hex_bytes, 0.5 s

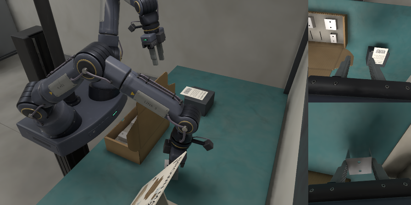R 35 667 530, -21 98 2, -9 0 -100, 53. L 1 446 908, 18 98 -10, 50 0 87, 42. Base. Camera 724, -2 59 81, 100 4 0

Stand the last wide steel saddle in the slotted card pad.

60D8454CF7438AD5289AB8058047FE8008008009DA800800800
